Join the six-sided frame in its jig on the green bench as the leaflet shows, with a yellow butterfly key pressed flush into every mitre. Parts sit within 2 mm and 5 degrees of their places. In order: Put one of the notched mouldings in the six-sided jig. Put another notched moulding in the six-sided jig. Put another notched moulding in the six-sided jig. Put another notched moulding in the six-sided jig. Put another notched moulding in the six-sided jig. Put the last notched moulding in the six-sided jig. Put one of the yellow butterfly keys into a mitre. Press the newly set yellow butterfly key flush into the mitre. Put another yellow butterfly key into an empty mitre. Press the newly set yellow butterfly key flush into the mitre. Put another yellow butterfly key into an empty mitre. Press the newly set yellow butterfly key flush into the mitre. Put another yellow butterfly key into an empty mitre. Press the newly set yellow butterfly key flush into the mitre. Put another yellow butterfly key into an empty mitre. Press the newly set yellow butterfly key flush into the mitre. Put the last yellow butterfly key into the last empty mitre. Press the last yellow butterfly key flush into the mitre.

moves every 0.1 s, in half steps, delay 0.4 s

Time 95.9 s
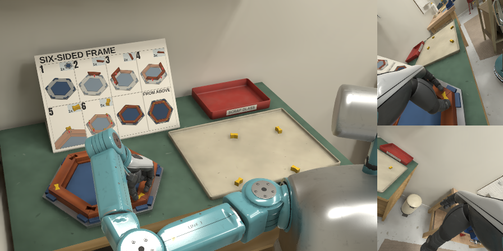C534 R690646509500600500497500600096t515488623i521606624m504606625e735651465 L477709483500600496440496420015t515475624i516434625m507456563e483683405

L487508485504500501500m500501507e506514491
L493512492m500500506
L497512497t500501500m499499503
Lm500499502
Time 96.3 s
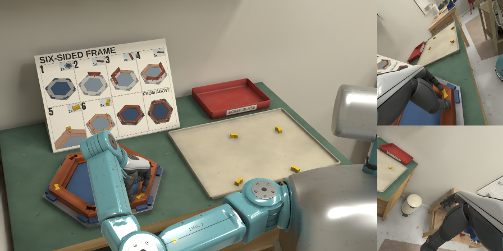C534 R690646509500600500497500600096t515488623i521606624m504606625e735651465 L474707481500600498441499419016t515475624i515431625m507456565e484683404

Li500500501m500499501
hold
Li500499501
hold
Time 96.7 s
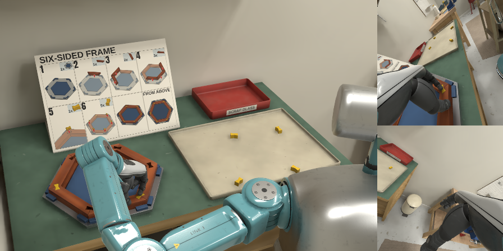C534 R690646509500600500497500600096t515488623i521606624m504606625e735651465 L472709479500600501441501419016t515475624i515431625m507457573e485685402

L500504500t500496500i500505500m500500501
L500498500
L506488501498504500500i500506500
L515476505498510500500t500497501
L528474510500518500500t500497500i500502500
L542482515500528500500t500501500i500502500
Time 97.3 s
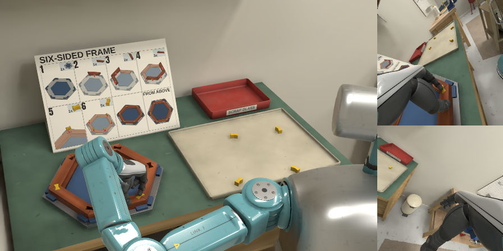C534 R690646509500600500497500600096t515488623i521606624m504606625e735651465 L472709479500600501441501419015t515474624i515432626m507456574e485685402

L553492520500534500500t500496499i501506499m500500499
L561496521500538500500t500498500i500501500m499500500
L563498522500540500500i500499500
L562500524500540500500
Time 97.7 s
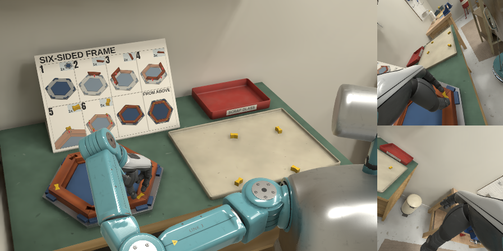C534 R690646509500600500497500600096t515488623i521606624m504606625e735651465 L478704481500600500431500427009t515471624i515437626m507456574e483684405

L562502524500540500500
L562502524500540500500
L563500522500540498500
L563500522500540498500
